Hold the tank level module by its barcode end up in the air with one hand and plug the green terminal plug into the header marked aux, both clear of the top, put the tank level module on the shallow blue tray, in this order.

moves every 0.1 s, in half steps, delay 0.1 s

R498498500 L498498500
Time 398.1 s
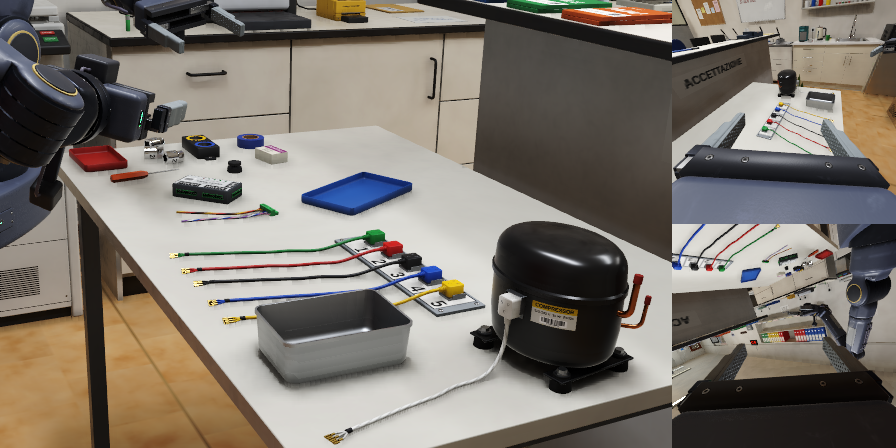C519 R446555505515513598403481517110e374503460 L454559628571526434430514430110e389482625

Re496506489
Re487512476
R496500499e483520465
Re481522463
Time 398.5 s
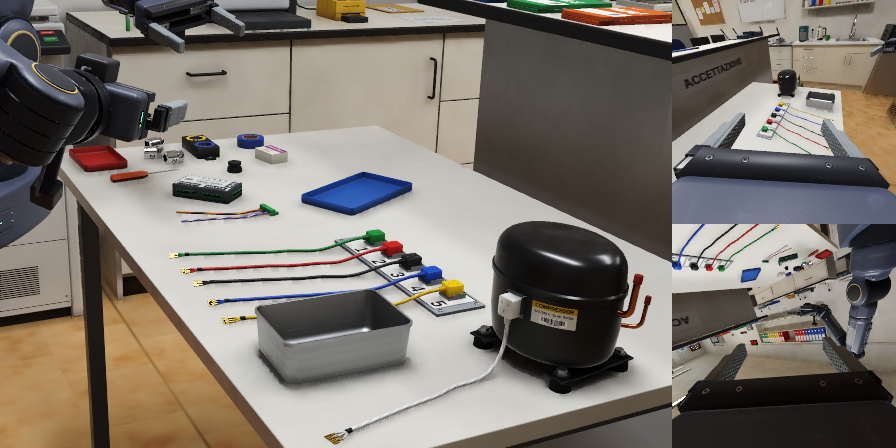C519 R446555505515513598403481517110e373504458 L454559628571526434430514430110e389482625

Re482526461
Re483526463
Re483530463
R498500500500500498460e483532463 L498500500500500500472
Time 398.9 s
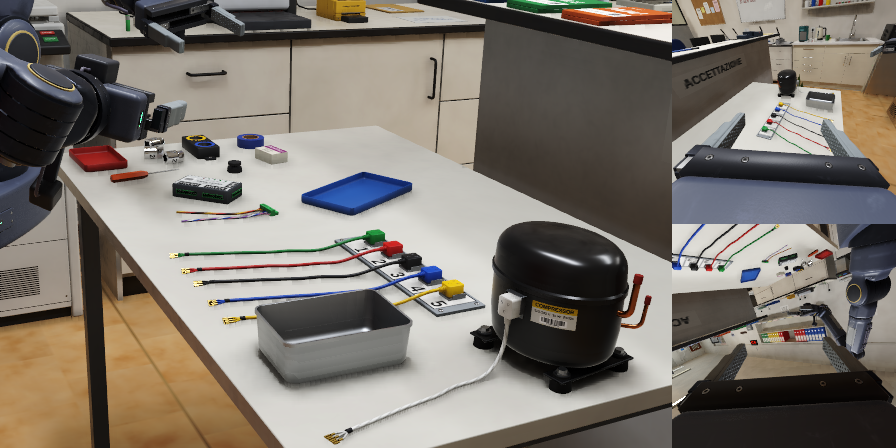C519 R446555505515513598403480517110e369509451 L454559628571526434430514430110e389481625

R498500500495496467460e487532468 L495504503
R498498500489490426460 L495512507501498504500
R498498500483486396500 L492524515503494509500
R498498500483486386460 L491532519504492511500
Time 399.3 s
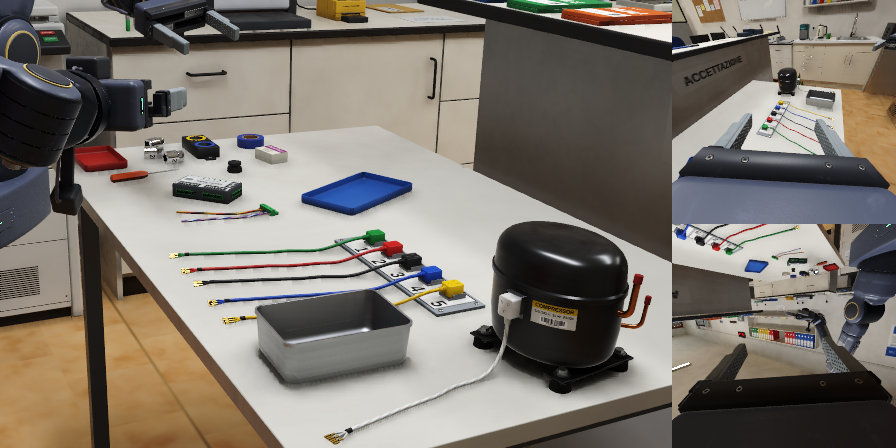C519 R446556505514513598402514513102e366515444 L454560629571528435430513429083e389482625

R498498500483486384460 L490536523506492511500
R498498502483484388500 L490536523506492511500
R500506516484486417500 L490536523506492513500
R502518537485490453500e513518496 L488536523504492513500
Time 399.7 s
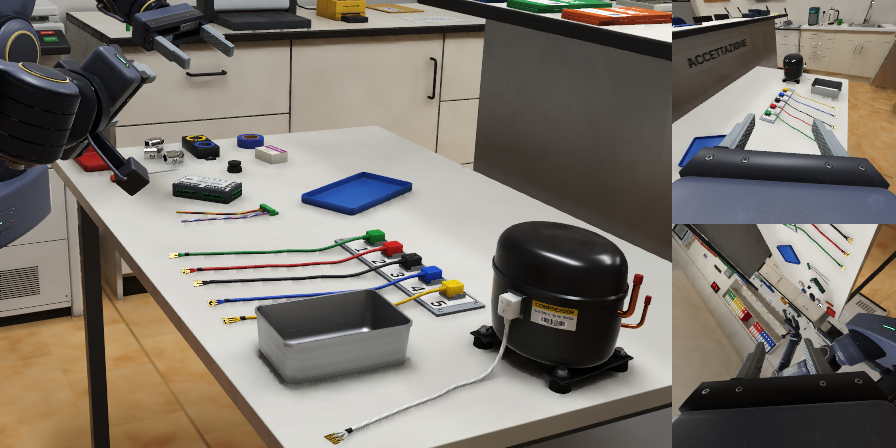C519 R446555506515513598441581498054e364521440 L452568633572536441434510426082e390483628

R507534562482494473500 L490536523504492513500
R512544581477494476500 L490536523506492511500
R514550595475492476500 L490536523506492513500
R516550595475492476500 L488534523506492513500
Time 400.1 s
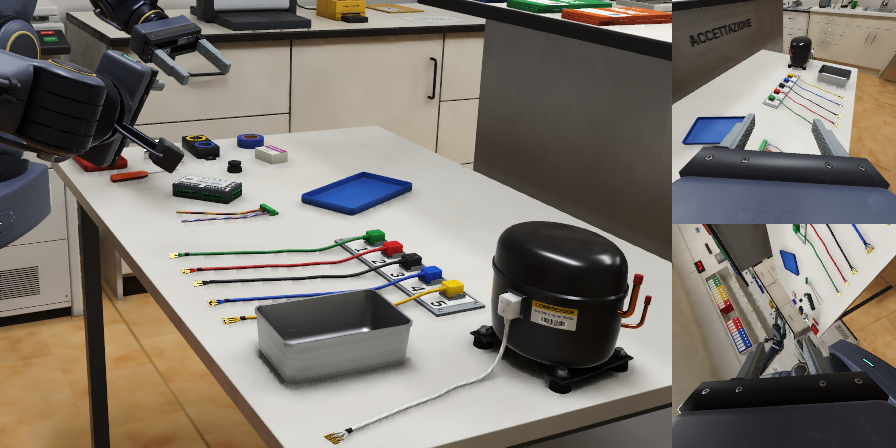C519 R449563519513523596461590483054e369523441 L450576638572544446437508423082e391484630

R514550593474492474500 L488534523504492513500
R514550593474492474500 L489534521504494511500
R516550595474492474500 L488536523506492511500
R516550593474492474500 L490536523506492511500
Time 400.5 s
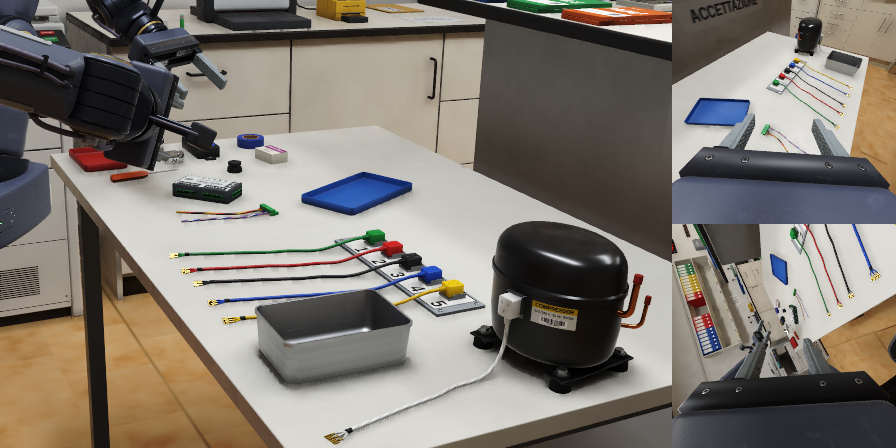C519 R452574539513538592479591465054e380523448 L449583643570552451441505420082e392485633

R514550591474494474500 L489536521506492513500
R514550591474494472500 L489536521506492513500
R516550593474492472500 L489534521506492513500
R519548590474492474500 L488534523504492511500
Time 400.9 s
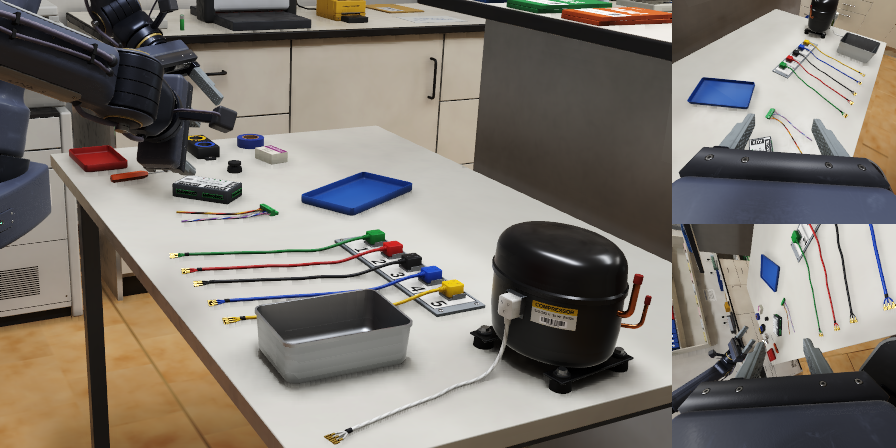C519 R456585559516552584499585448054e392522460 L447591647568560458445503416082e394487636

R519548590474492474500 L488534523504492511500
R516548592474494474500 L487534522504492513500
R516548592474494474500 L487534520506492513500
R517546590476492474500 L489534521506492513500
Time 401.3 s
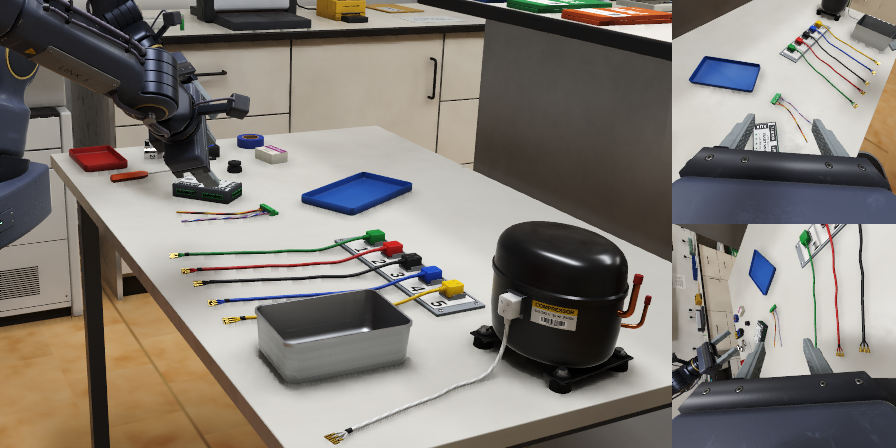C519 R460595578522563575517573434054e402520479 L445598652564567463450501413082e395489639

R519546590476492474500 L489534521506494511500
R519546590474494474500 L489532521506494511500
R518546592474494472500 L487534520504492511500
R519546590474492472500 L487534522504492513500
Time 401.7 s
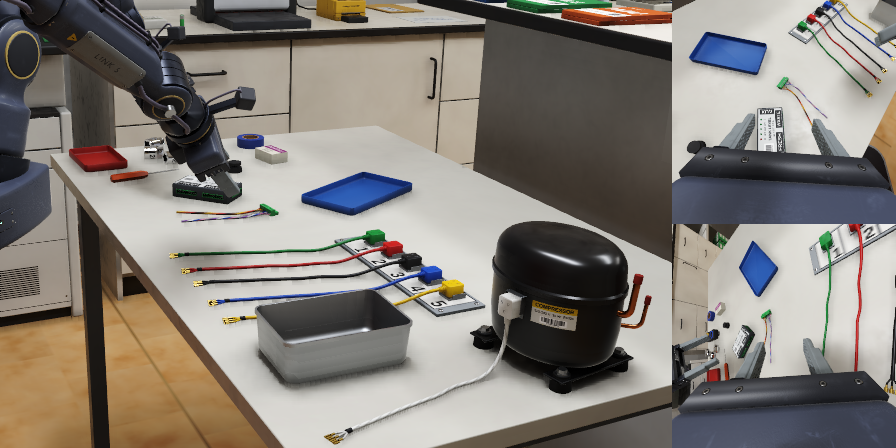C519 R464605597531571564534555423054e407518505 L443606656560574469454501411082e397491642

R521546588474492474500 L489534521506492513500
R521546590474494474500 L489534521506492513500
R520546592474494472500 L487534520506492511500e503514521
R521544590476494472500 L487534522504492511500
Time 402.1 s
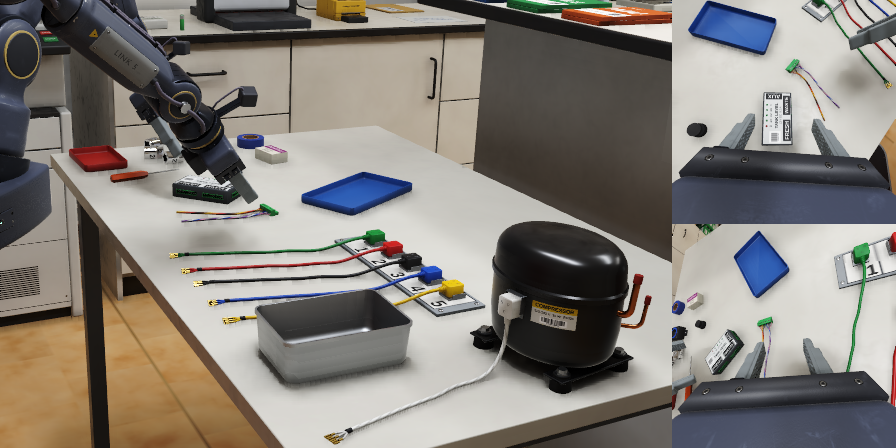C519 R468615616541575553547533418054e403522536 L441613661555580475459500409082e399494645

R520544592474492472500 L487534522506492511500
R521542590474492474500 L489532521506492513500
R517536577479494477500 L490526515504494511500
R512526556485496481500 L492520511503496507500
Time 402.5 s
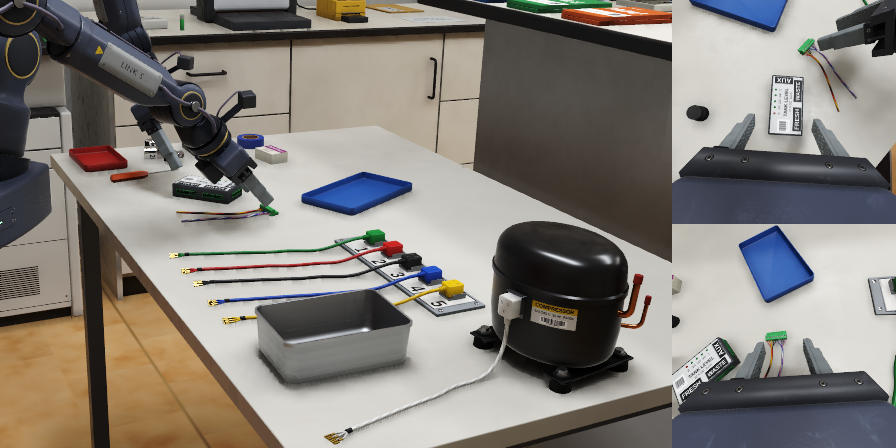C519 R473625635552575542556508417054e394538562 L439620666549585481464500407082e400497649

R506514529 L493512507501498504500
R500504510497500495500 L495504503502498502500
L498500500
hold
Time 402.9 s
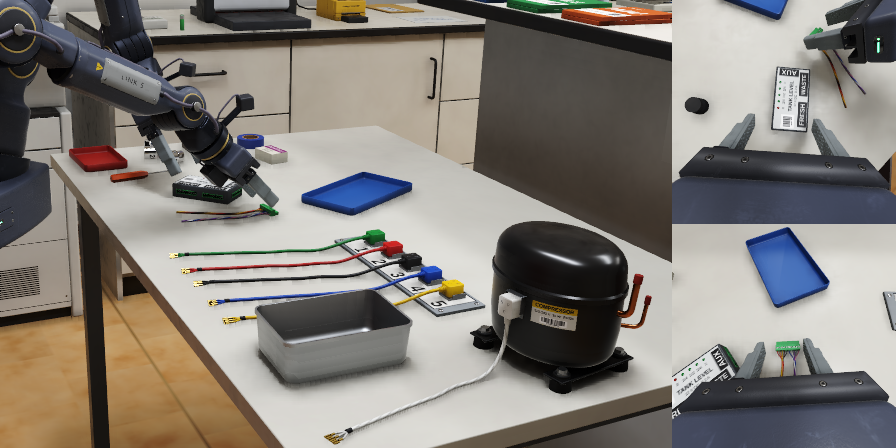C519 R474627641556573539557500418054e389550570 L438623667547587483466500406082e401499650

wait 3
L498496498
R496496497 L496496497
hold
hold
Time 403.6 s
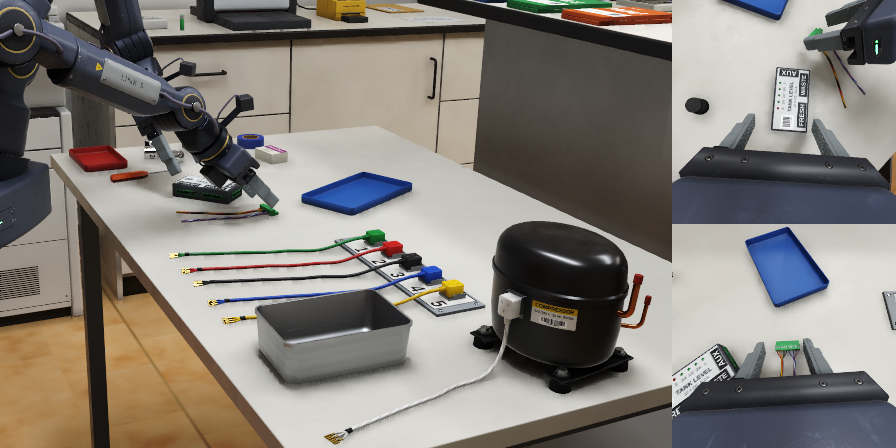C519 R474628641556573539557500418054e389550570 L438623667547587483466500406082e401498650

hold
R499508492500502500500
R498518488500504500500
R500522490e509518497
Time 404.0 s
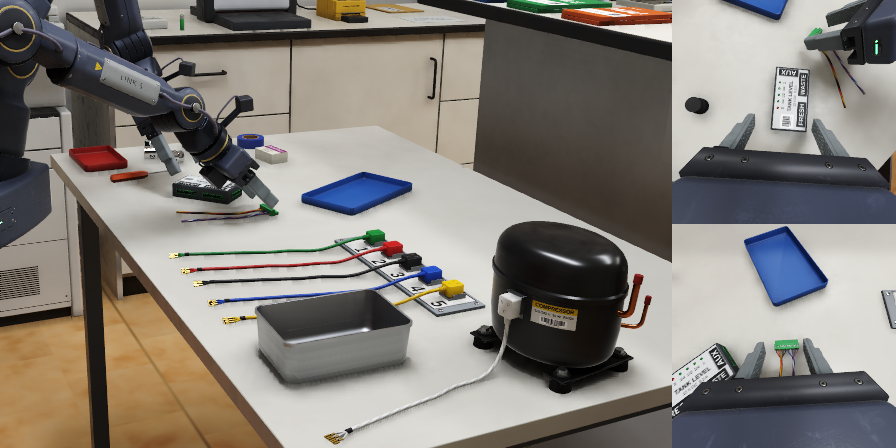C519 R474629640556573538556500417054e389549570 L438623667547587483466500406082e401498650

R500518498
R502510500
hold
hold
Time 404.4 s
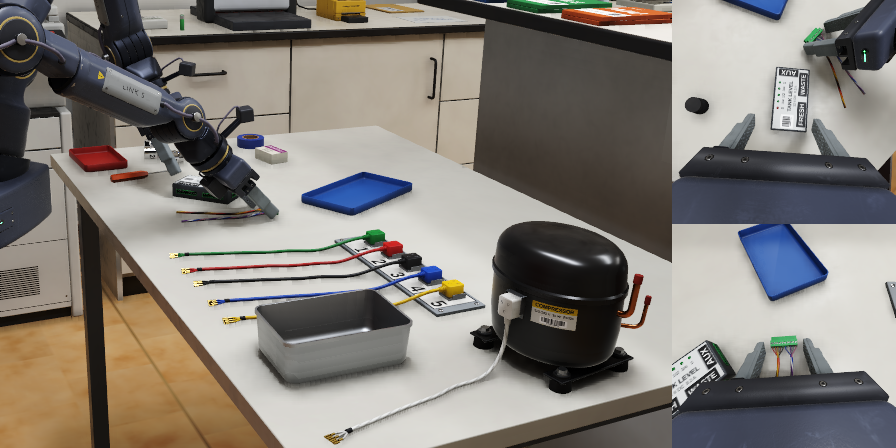C519 R474632640557573538556500417054e390552570 L438623667547587483466500406082e401498650

hold
R498498498500500500460
R498498498500500500460
R498498498500500500460
R498498498500500500460
R498498498500500500461
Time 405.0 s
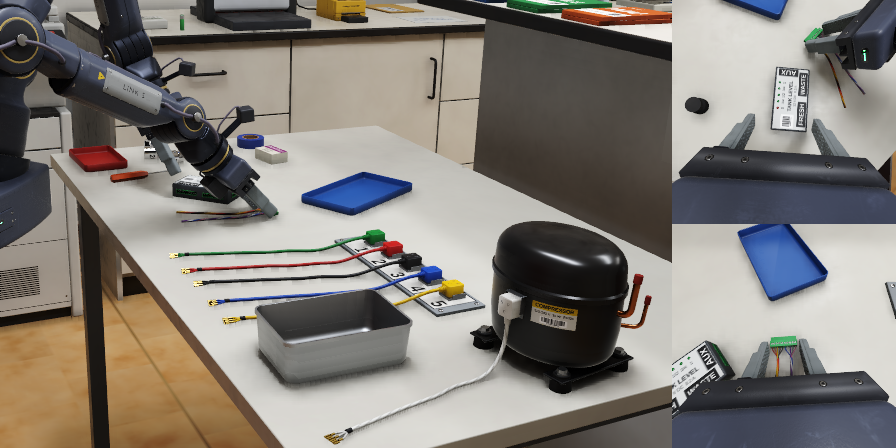C519 R475632640557573538556500417039e390553570 L438623667547587483466500406082e401498650

hold
hold
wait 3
R496486487 L498498498
R496476473
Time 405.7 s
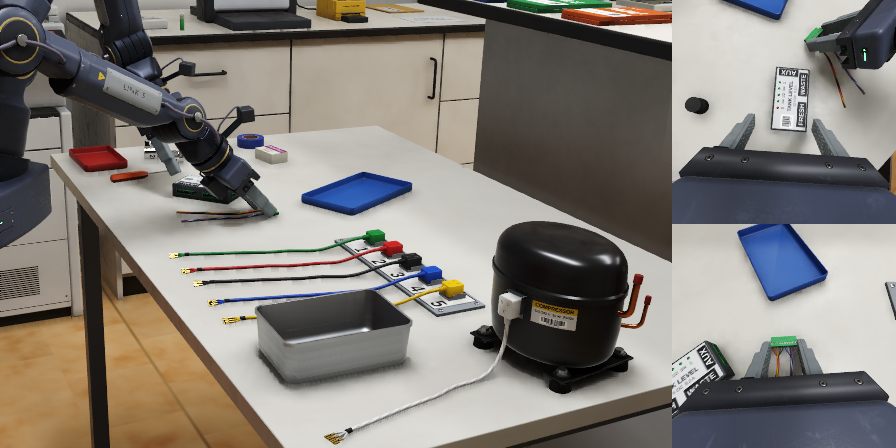C519 R475632639556573538556500417038e390553570 L438623667547587483466500406082e401498650

R496474449 L497498495
R494488432500498500500
R494502436 L497498495
R495514455500498500500
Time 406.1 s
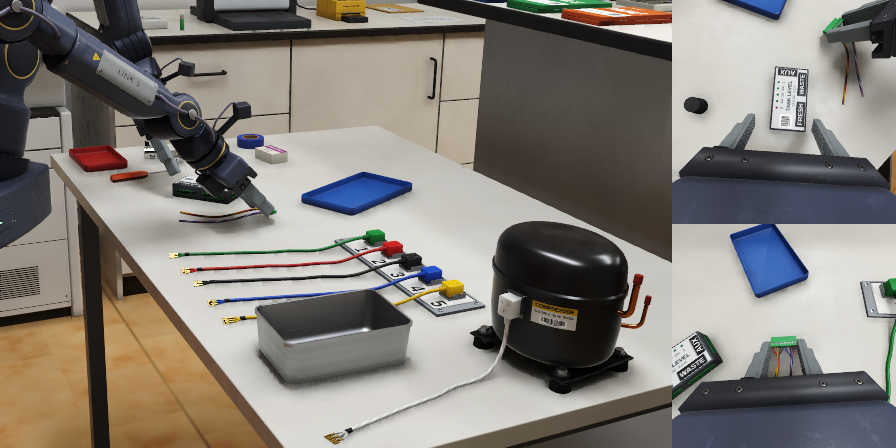C519 R474628629556573538556500417038e391541566 L438623666547587483466500406082e401498650

R496518475
R498512490 L496498497
L497498495
R498500500500500500516 L497498495
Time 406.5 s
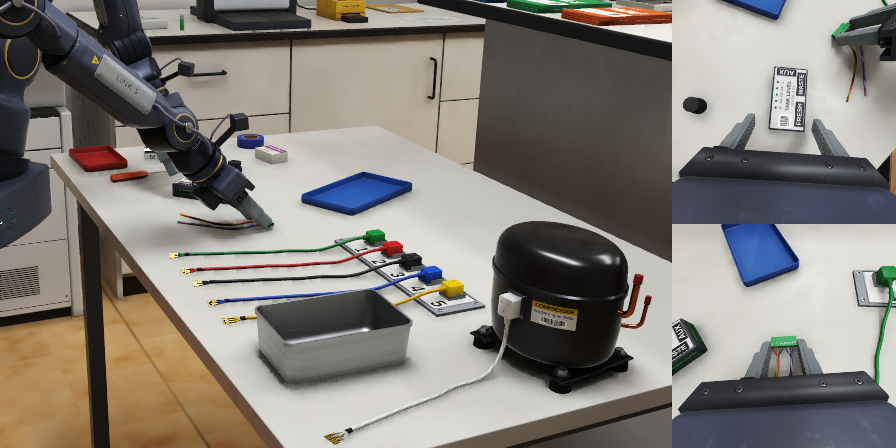C519 R473632624556573539557500418038e393539564 L437623666547587483466500406082e401498650

L499498496
L497498495
R498496500497500506500
R496492497492500511500 L496498497
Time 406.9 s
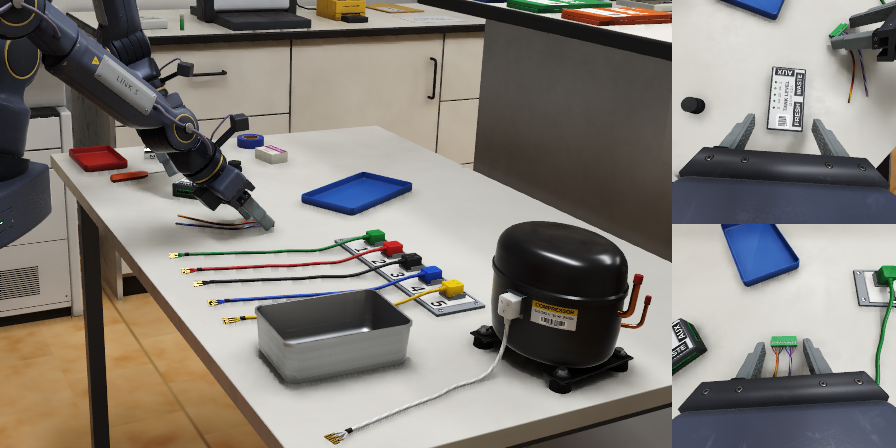C519 R473632624556574539557500418054e393539564 L437623665547587483466500406082e401498649

R497486495489500517500
R495484495487500520500 L497500495
R494484497485500522500
R492484497485500522500 L497498495
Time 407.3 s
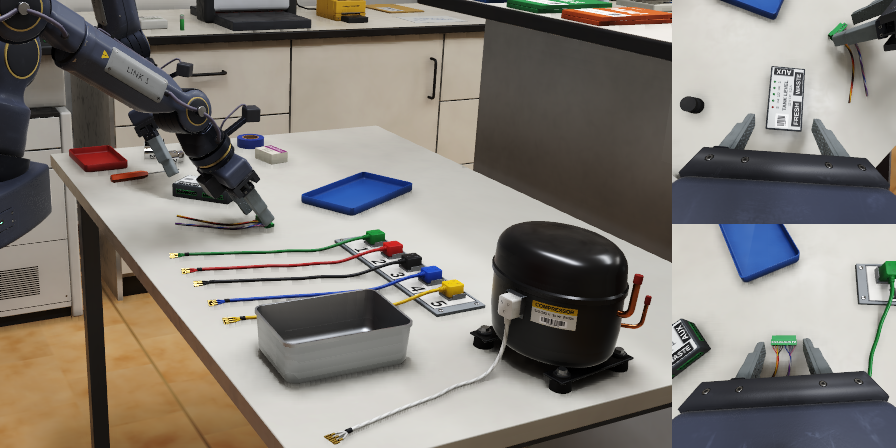C519 R473630624546583532557500418054e396539561 L437623665547587483466500406082e401498649

R492486497487500516500
R495490495492500511500
R496494497497500506500
L498498498
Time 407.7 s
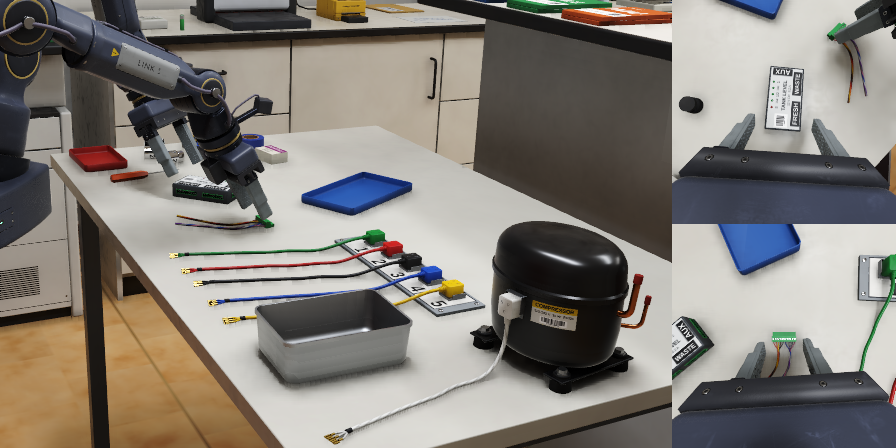C519 R472627623537589525557500418054e397543560 L437623664547587483466500406082e401498649

R496500497500500502500
hold
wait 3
R498496500
hold
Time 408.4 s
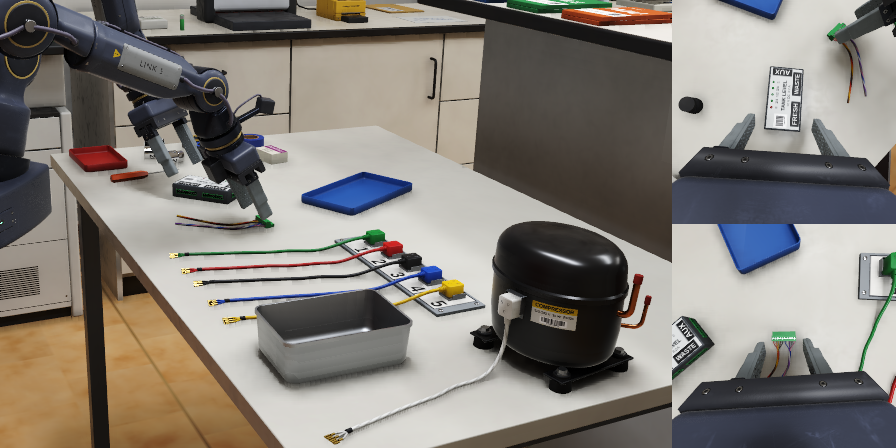C519 R472627623536590525557501418054e398543560 L437622664547587483466500406082e401498649

hold
R496498499
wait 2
R498502500 L498506498
R500508500500502500500 L498514498
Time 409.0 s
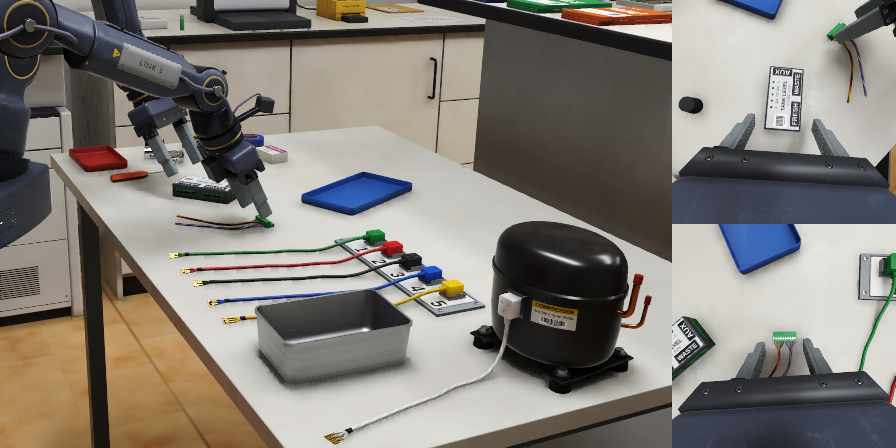C519 R472627624536590525557500418054e398543560 L437622664547587483466500406082e401498649

R502514500498504500500 L498522500
R502514502500504498500 L498526500
R502516502500504498500 L498528500
R500516502500506500500 L498528500
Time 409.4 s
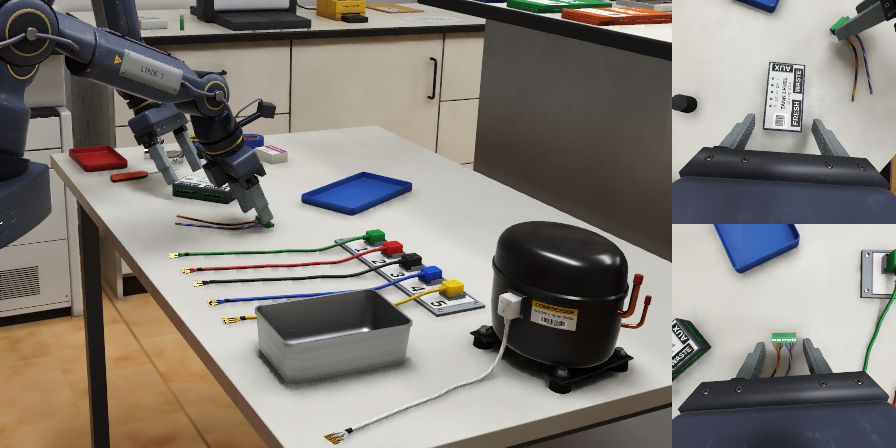C519 R473630624536590524555500417054e398546561 L437627664547587483466500406082e402501652

R500514500 L500522500
R500506502 L500514500
R500502498 L498506498
hold
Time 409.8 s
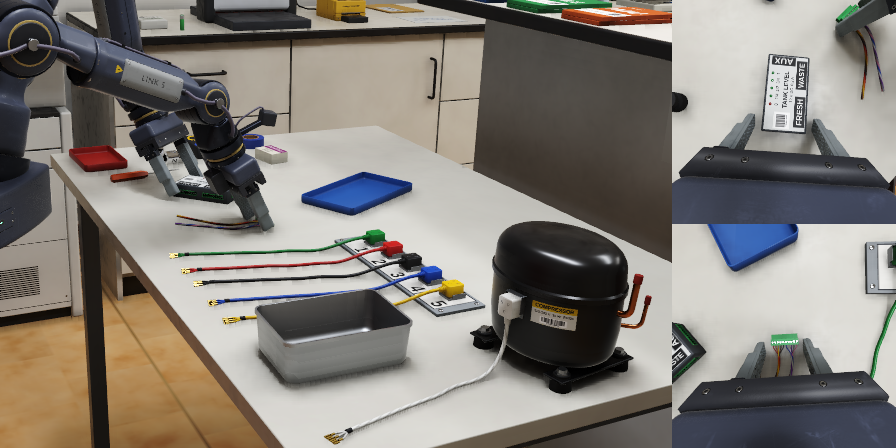C519 R473633625537590523553500415054e397550562 L437632664547587483466500406082e403505656

R498500498500502500500
L498498500
R498500500500500500460 L498498500500500500460
R498500500500500500460 L498498500500500500460
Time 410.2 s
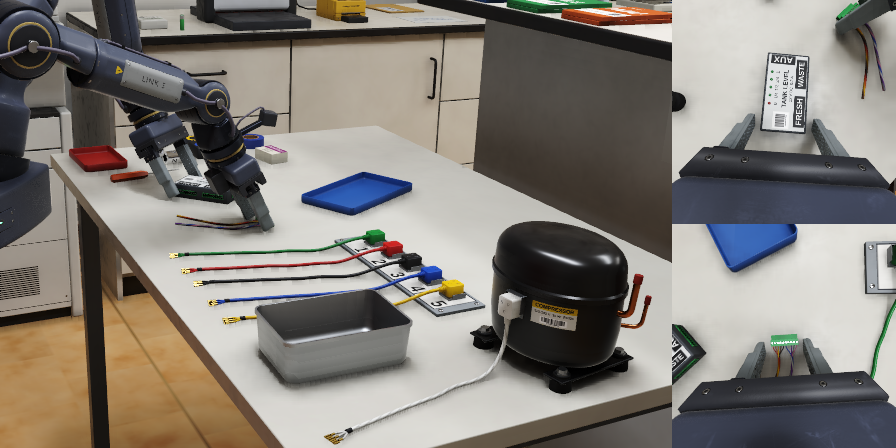C519 R473633625537590523552500415054e397551562 L437632664547587483466500406082e403505656

R498500498500500498460 L498498498500500500460
hold
L498498500500500500460
R498500498500500500460 L498498500500500500490
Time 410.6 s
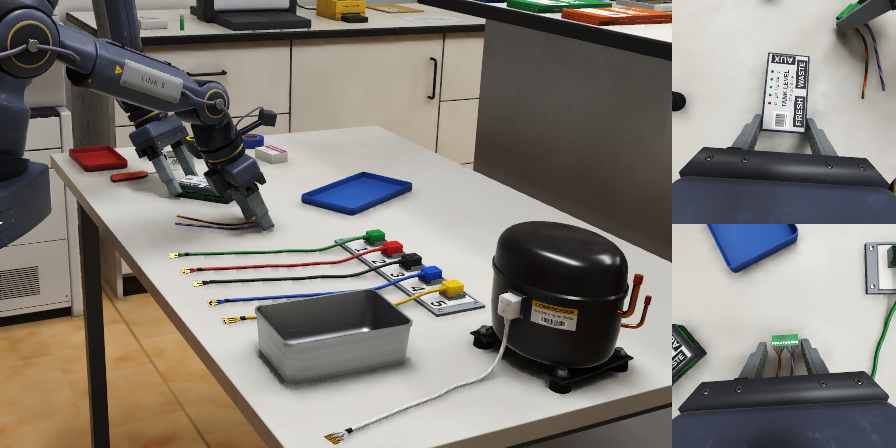C519 R473633625537590523553500415041e397550562 L437632664547587483466500406061e403505656

L498498500500500500490
L498498498500500500490
hold
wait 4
R498480498498498500500 L498482498500502498500
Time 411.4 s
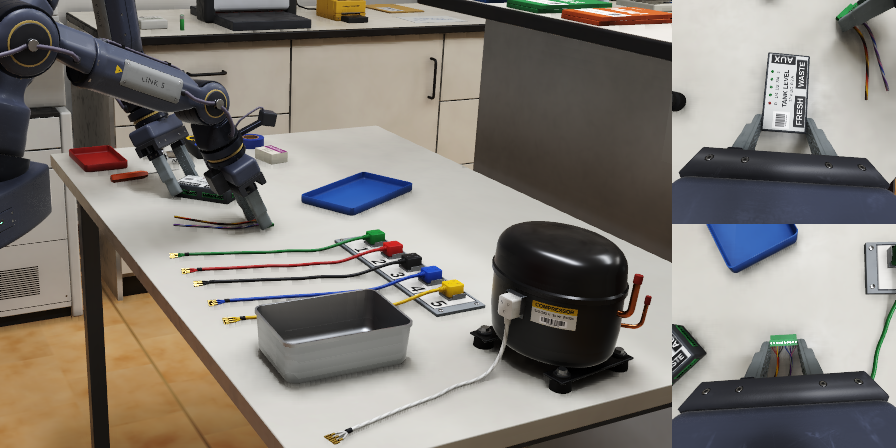C519 R473633625537590523553500415038e397550562 L437632664547587483466500406061e403505656

R499458496498492498500 L499462496502506498500
R496432487499482496500 L502440486503514496500
R490430474499474494500 L508430475505522495500
R489440466497468491500 L514442462505526493500
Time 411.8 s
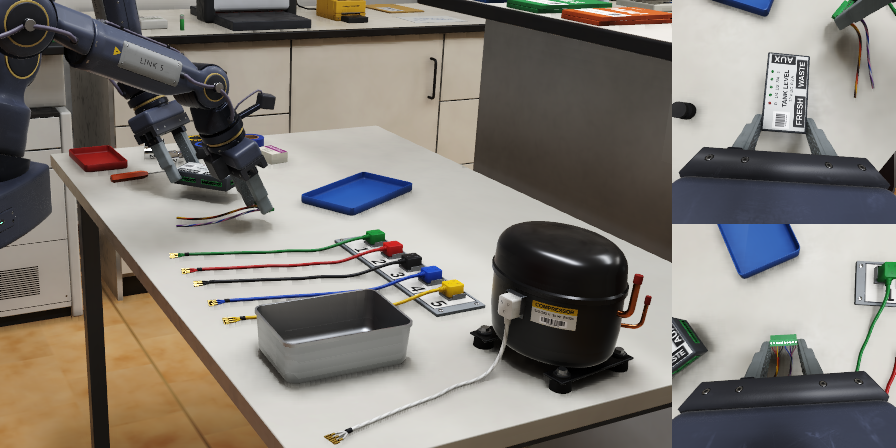C519 R473624623537589525560498420038e397543560 L438624663547586481460502409061e402500651

R488460462497466491500 L517460452505528493500
R488472460497466491500 L518474450505530493500
R487476455497464491500 L518478446505532491500
R485478455497464491500 L518480446505530491500
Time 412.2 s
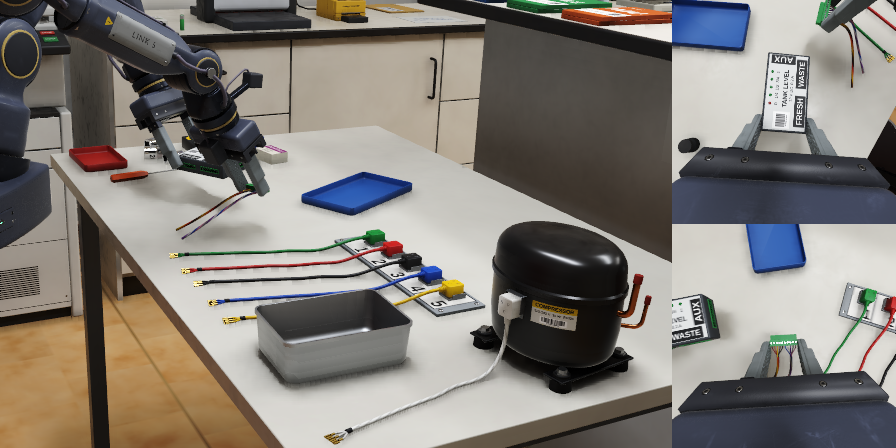C519 R471616615536587533577492437038e399528550 L441616653547585475442508419061e400493644

R486480457497466491500 L518480446505530493500
R486480457497466491500 L518480448505530493500
R486480457498464490500 L518480446505530491500
R487478455498464490500 L516480446505530491500
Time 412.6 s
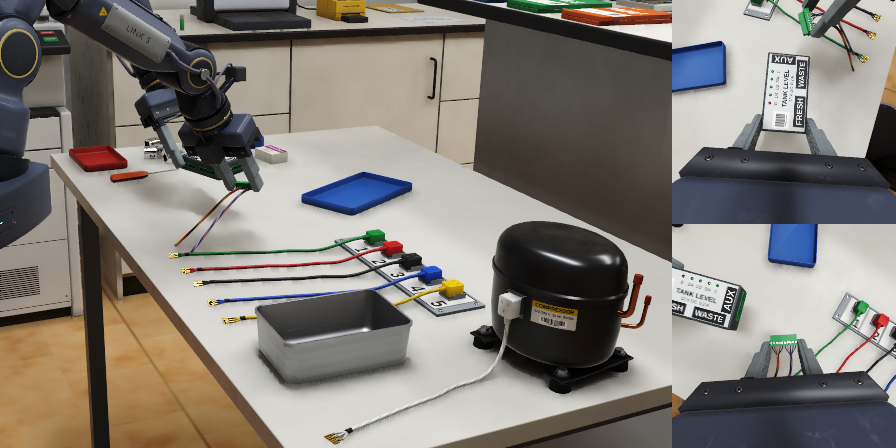C519 R469612606532586540590486458038e402521537 L446612642545584469427515434061e399491640

R484478457497466491500 L516480446505530491500
R485478455497466491500 L516480446505530493500
R484480457497466491500 L516482446507530493500
R486480457497464491500 L518480448507530493500
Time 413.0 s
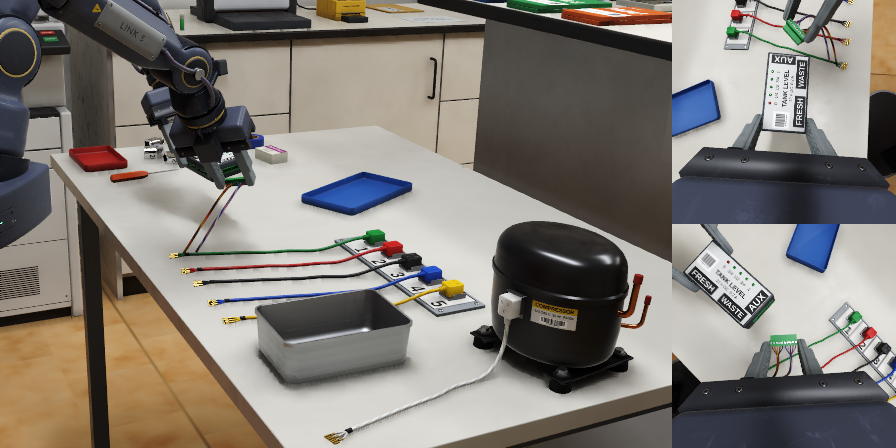C519 R466608598528585546596478481038e405517522 L450609631542583463415521452061e398489637

R486478457497464491500 L516480448505530491500
R485478455497464491500 L516480446505530491500
R484480457498466490500 L516482450505528493500
R487486466497474491500 L512484459505524495500
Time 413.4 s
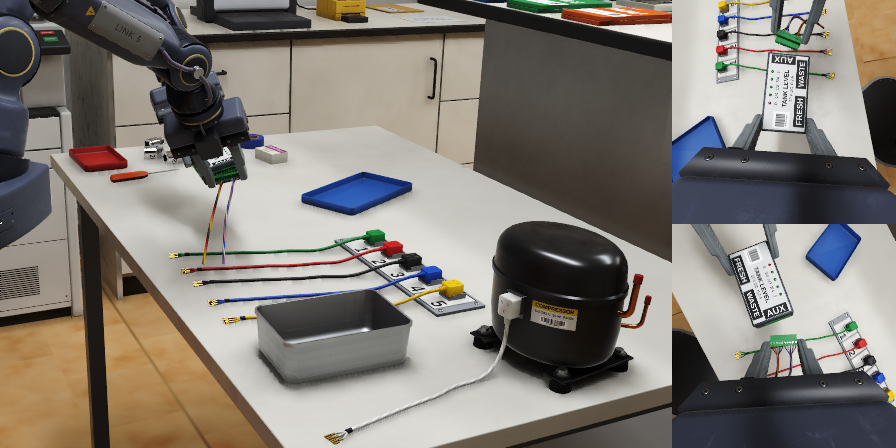C519 R464604589521584550596472507038e406517508 L454605621538582458408528472061e398487634

R491488476499482496500 L508488473503516496500
R494494487498490498500 L504492486501508496500
hold
R496498499500500500500
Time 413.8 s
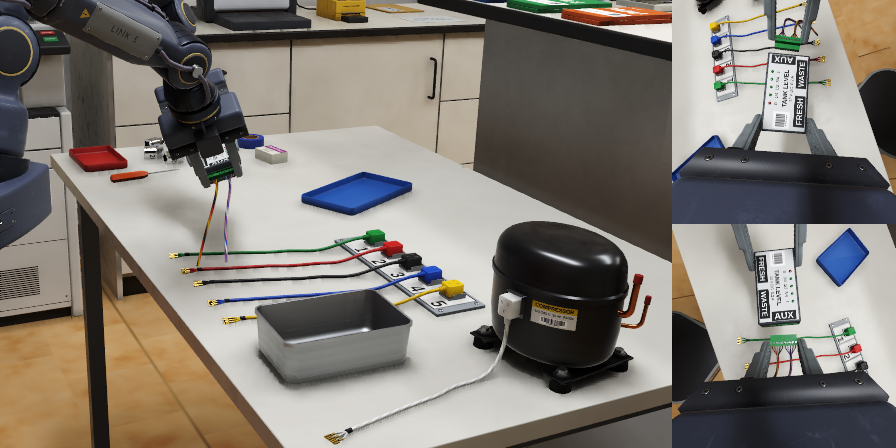C519 R462602584518584551593469518038e406518501 L456603616536582456407531482061e398486633

R498498500
L496498497
hold
hold
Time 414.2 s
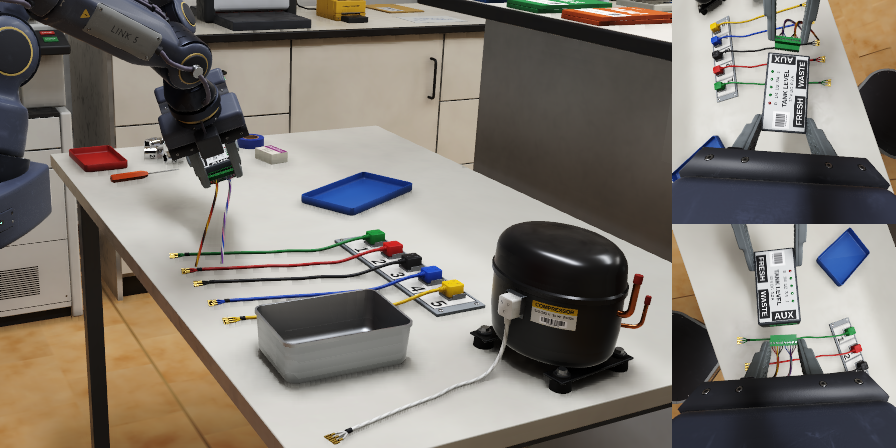C519 R463602584518584551593469518038e406518500 L456604616536582456407531482061e398486633

hold
hold
hold
hold
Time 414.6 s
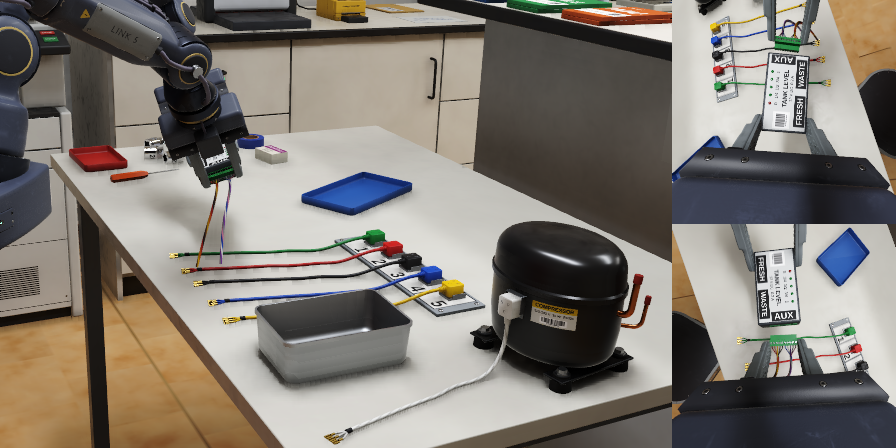C519 R463602584518584551593469518038e406518500 L456603616536582456407531482061e398486633

hold
hold
hold
hold
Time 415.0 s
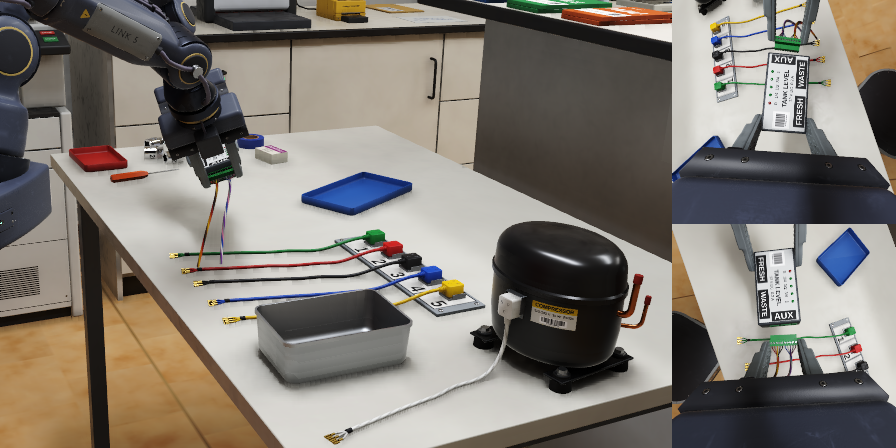C519 R463602585518584551593469518038e406518500 L456603616536582456407531482061e398486632

hold
hold
R497496508500492500500
R498494514498484500500
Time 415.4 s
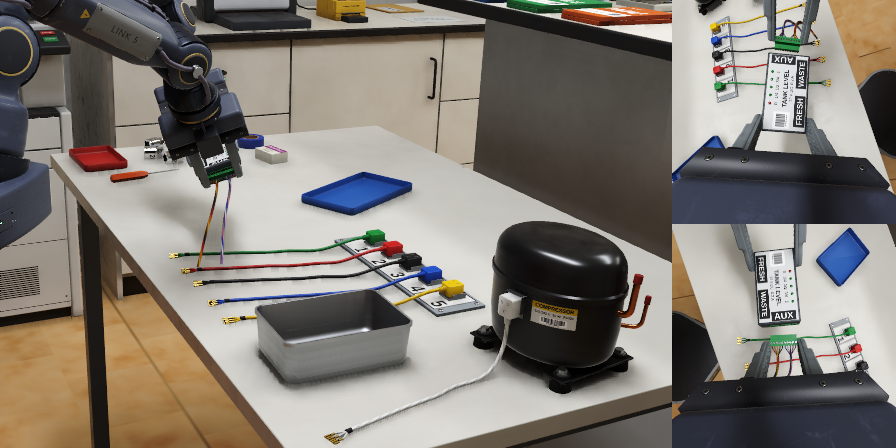C519 R462602585518584551593469518038e406518500 L456603616536582456407531482061e398486633

R498494514498484500500
R497496510498490500500
R495498507
R497498506
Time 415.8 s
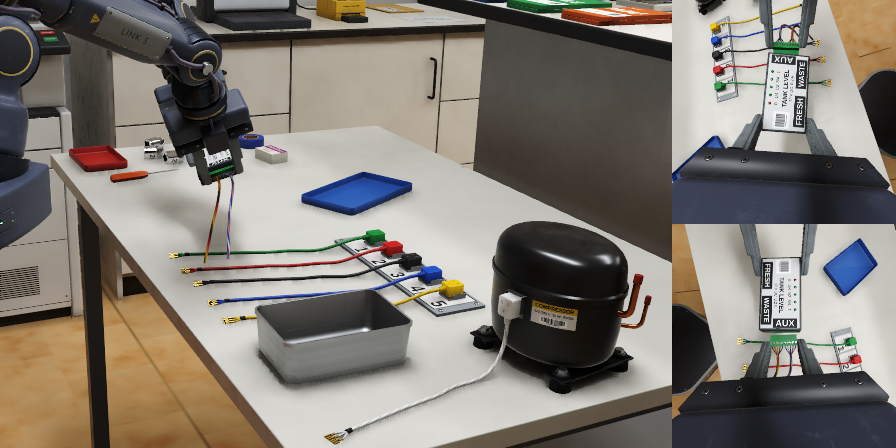C519 R462601587513585552591470527038e408521502 L456604616536582456407531482061e398486633

R497498506 L498498500500500500500
R497498508502500498500
R496498512
R494498513504500501500
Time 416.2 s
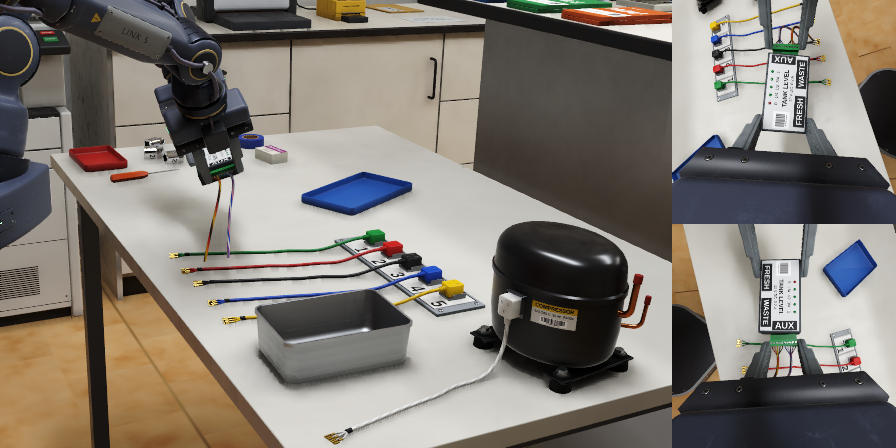C519 R462602588514584552591469527038e408521503 L456604616536582456407531482061e398486632

R494498513506506501500
R492498511508512501500
R493498509506510501500
hold
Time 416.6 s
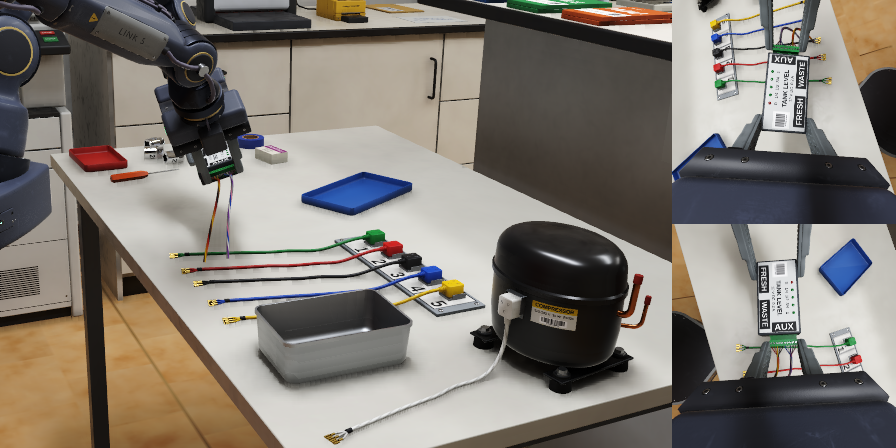C519 R462602589516583553593469521038e408520503 L456603617536583457407531482061e397486632

R495496507504500501500
R495496507
hold
R495498509506504501500
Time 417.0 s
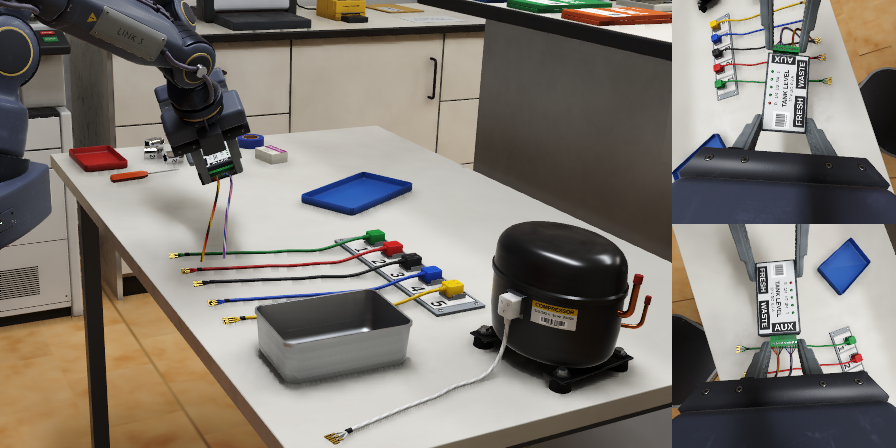C519 R462602589516583553593469520038e408520503 L456603617536583457407531482061e397486632

R492500513510512502500
R492500515510508502500
R494498513504494499500
R496496514498482500500
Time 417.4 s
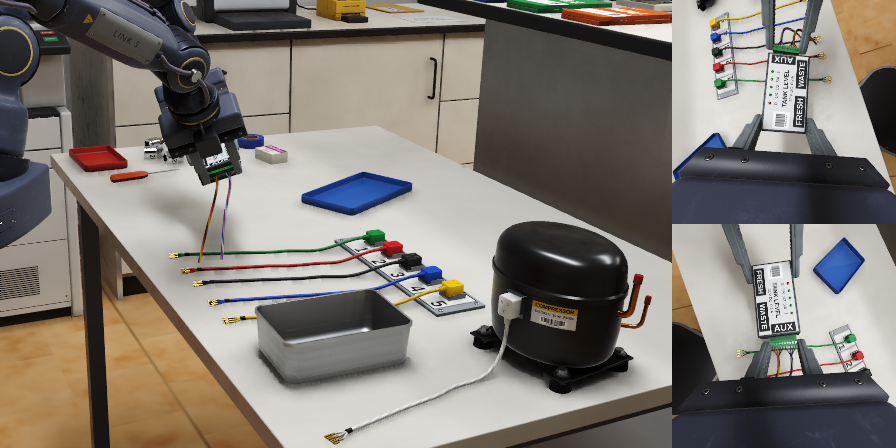C519 R462602590518581555594469514038e407519503 L455604617536583458407531482061e397486632

R496498514496478499500
hold
R490498511504500501500
R488498510508512501500
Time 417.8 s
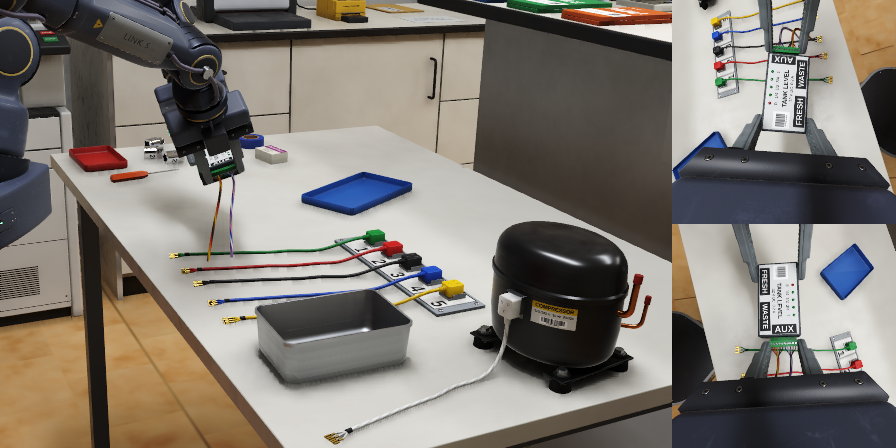C519 R462602591514583554592469524038e409522503 L456604617537583458407531481061e397486632

R488498510510518502500
R492498511
R494498511504496501500
R496498514500484500500
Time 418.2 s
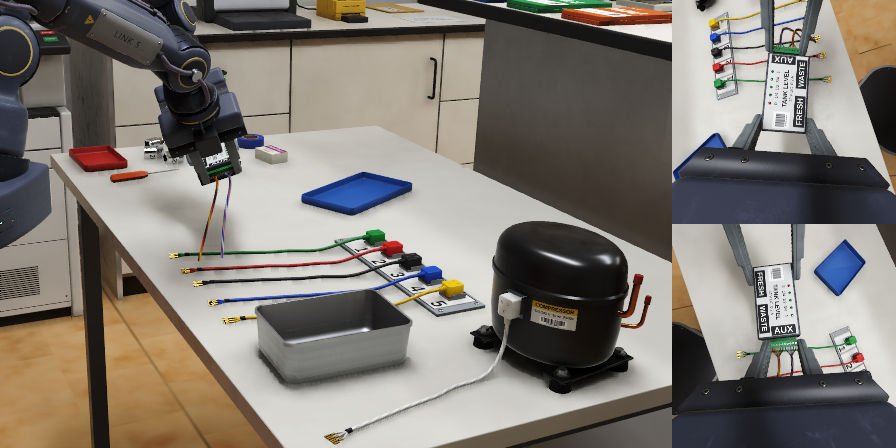C519 R462602591518581555594469515038e408520503 L455604617536583458407531482061e397486632

R496498514496480499500
R492498513498486500500
R490498511504498501500
R488498510508508501500
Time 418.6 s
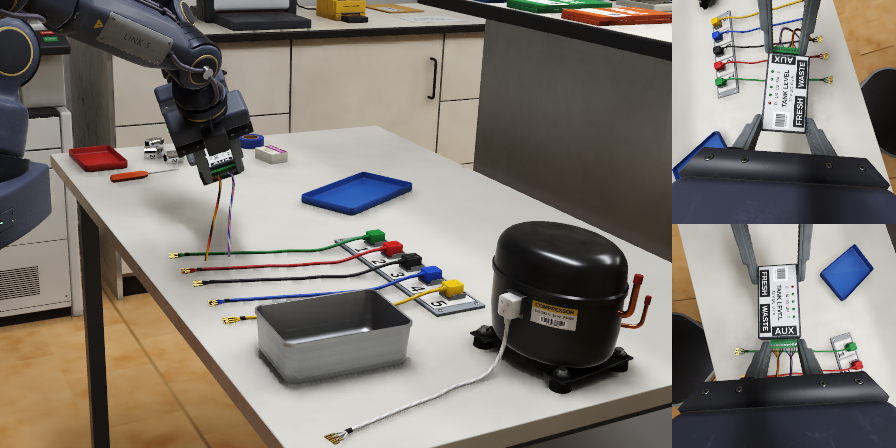C519 R462602591514583555592469523038e409522503 L456604617537583458407531481061e397486632

R491498509508514501500
R493498505
R496494497500500500500
R498494490496496497500
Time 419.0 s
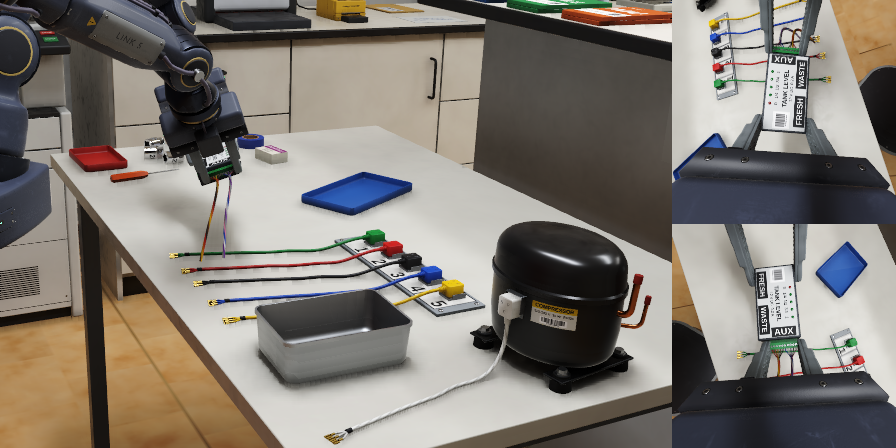C519 R462602591517581556594469517038e408521503 L455604617536583457407531482061e397486632

R498494486494496497500
R498498486
hold
R499500494
